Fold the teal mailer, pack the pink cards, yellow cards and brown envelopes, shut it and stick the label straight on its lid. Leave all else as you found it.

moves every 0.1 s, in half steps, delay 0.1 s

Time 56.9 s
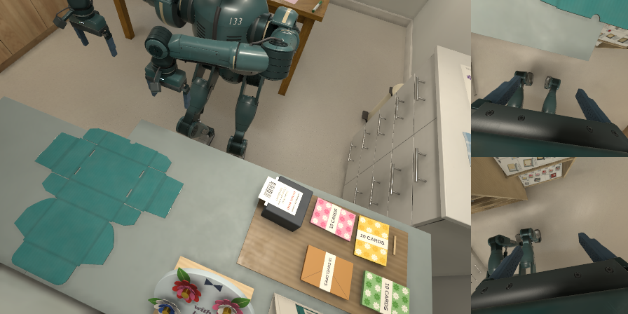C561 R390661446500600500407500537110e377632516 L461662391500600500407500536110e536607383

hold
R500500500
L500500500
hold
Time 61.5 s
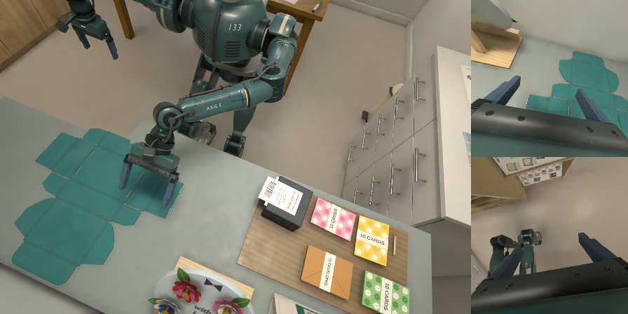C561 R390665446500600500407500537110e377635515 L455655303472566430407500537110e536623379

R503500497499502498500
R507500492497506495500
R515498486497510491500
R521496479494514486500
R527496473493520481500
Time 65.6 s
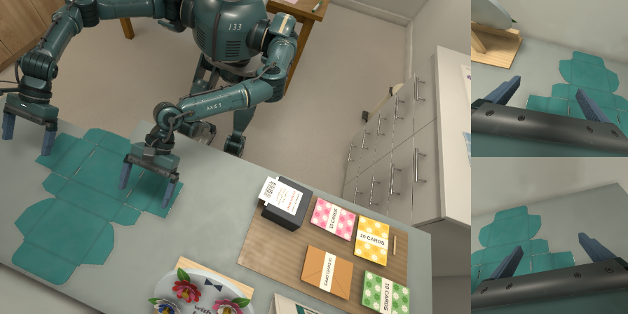C561 R370654337472564429407499536110e388628450 L455655303472565430407500537110e536623379

R500500500500500500500
hold
hold
R494518492500500500460e504504493 L497520491500500500460
R490538484500500500460e508512488 L493542483500500500460
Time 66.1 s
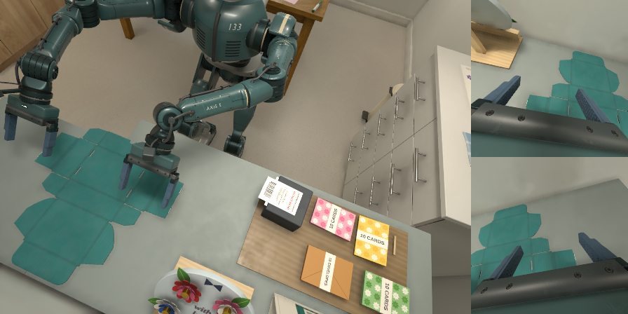C561 R370655337472566430407500537109e388628450 L455656303472565430407500537110e536623379

R489546480500500500460e509518484 L489550480501500498460
R491540483500500500460 L491544483500500500460
R492538485500500500460 L492540485500500500460
R494538486500500500460 L494540486500500500460
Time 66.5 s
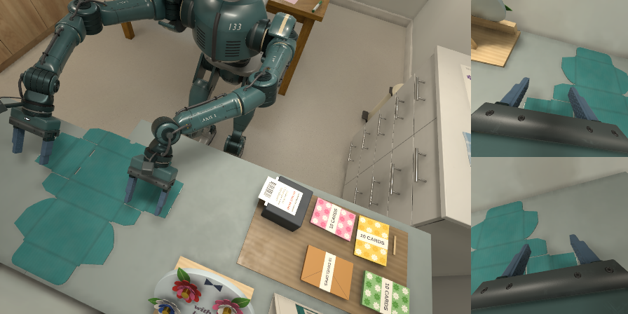C561 R368665333472566430407500537073e390631446 L453666299472566430407500537074e532629379

R493536488500500500460 L493538488499500502460
R492532491500500500460 L495534490498500501460
R494530492498500499460 L496532493498500501460
R495532494500500500460 L498532493498502501460
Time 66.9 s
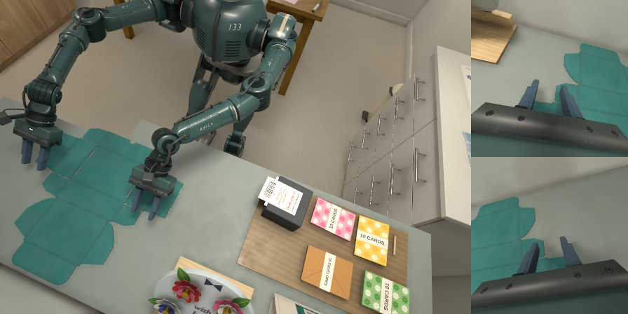C561 R367672330472566430407500537037e392635443 L452674296472565429407500537038e528634380

R497530495499500502467 L497532495498502501467
R501528496 L499528496498500501500
R500524500500500500500 L498526499
R500522500 L500522500
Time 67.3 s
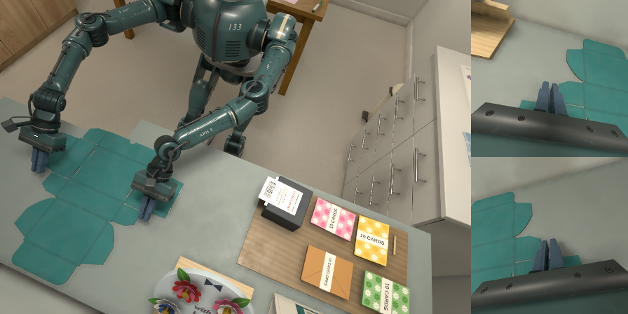C561 R366679329472565430407500537001e393639442 L452681295470564429407500538002e528638380

R499520502 L502518501
R501516502 L501516502
R503510505502500499500 L500512506502500499500
R506512508 L500508508505498497500
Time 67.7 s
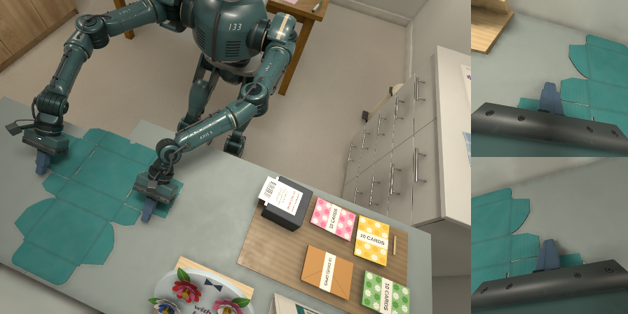C561 R366682330472565430407500537000e393641442 L452685296470564429408500538000e528640379

L500506508
hold
L499506504502500499500
L499506504
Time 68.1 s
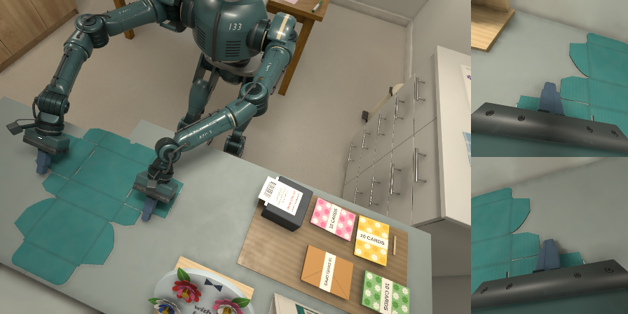C561 R366682330472565430407500537000e392641443 L452685296472565429407500537000e528640380

hold
R507512506507500498500 L500506506
R512510516514500494500 L501506519e516486496
R518508524521498492500e503482497 L505506531502500499500
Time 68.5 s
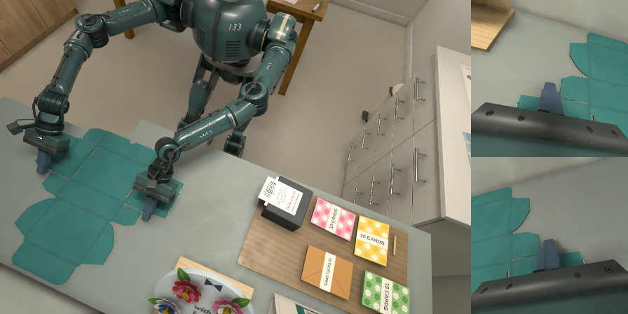C561 R367682331472567431407500537000e392641443 L452685297472565429407500537000e528640380

R524508526524498490500 L513506533509500497500
R530508526524500490500 L522508530519500493500
R531508522524500490500 L530508526526500491500
R533508522524500490500 L534508525526500489500
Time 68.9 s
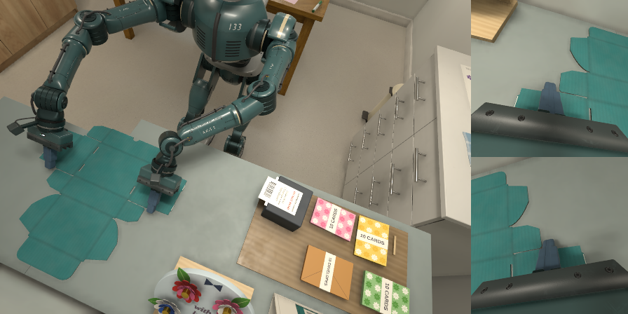C561 R371682336477578442407500537000e393637442 L455685303474570434407500537000e533636378

R538508526524500490500 L538508526527500487500
R545506530524500490500 L538508526529502488500
R557506540521500492500 L536508526528502490500
R569506550519500493500 L534508525526500491500
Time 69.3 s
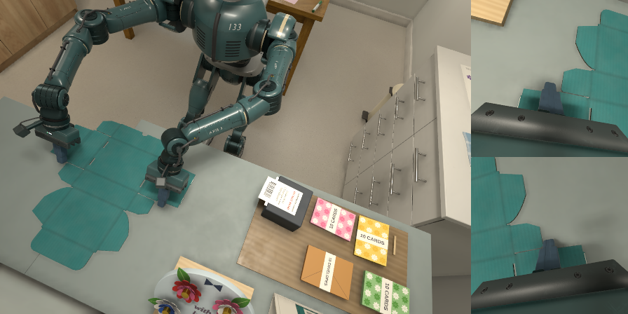C561 R379683342483588456407500537000e395635440 L463685308480584449407500537000e536634377

R570506552 L538508526522500490500
R572504553e473482536 L543508530517500493500
R576504554502498499500e477478535 L554508541
R578504553 L566506551
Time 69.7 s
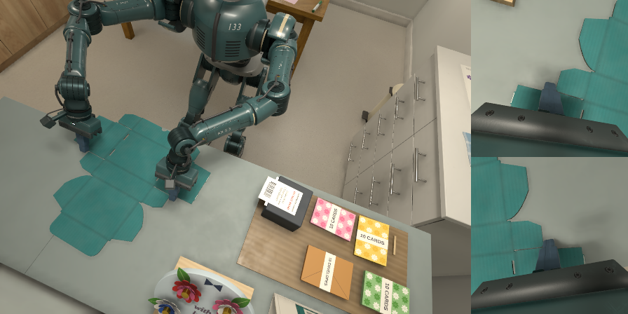C561 R394683353483591461407499538000e390632447 L471685314484591461407500537000e542633376

R580504553 L571506555
R576504552 L571506557502500499500e591484502
R561504539 L571506557
R543502525 L569506554
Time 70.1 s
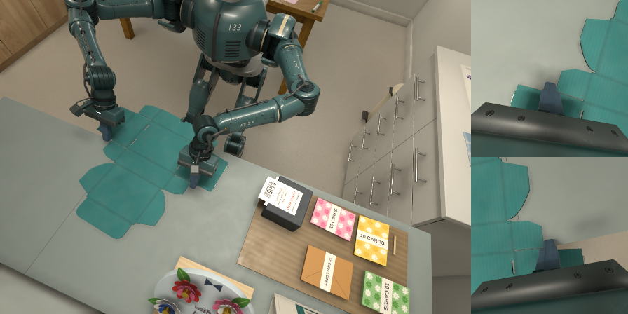C561 R409684364484591462407499537000e386629452 L486685325484591460407500537000e562630375

R519498512 L556506542
L538506528
L519506514
L509506505
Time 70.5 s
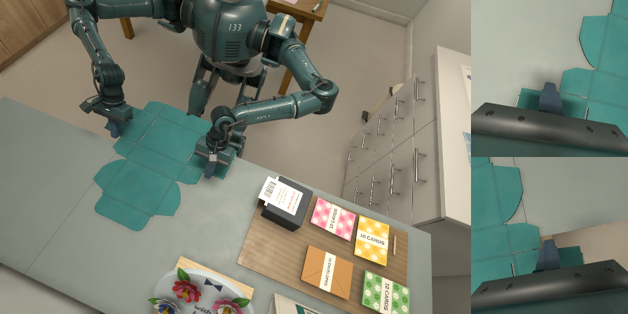C561 R413684366485591462407500536000e386629453 L495685333484591461407500537000e575629377

hold
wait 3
R502500499
hold
hold
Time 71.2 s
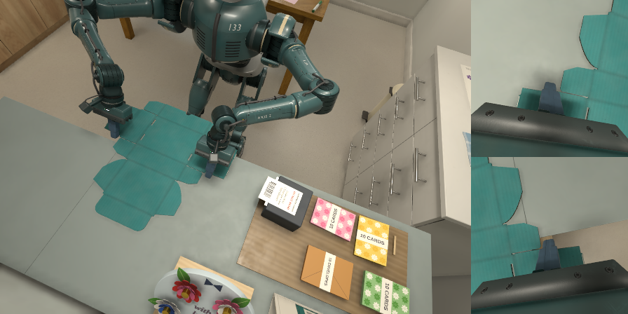C561 R413684366485591462407500536000e386629453 L496685333484591462407500537000e576629377

hold
R499492496 L503498497
R501480496500500500540 L501488498
R517458512500500500540 L493462517
R535444529499500502540e501466511 L487438538501500502500
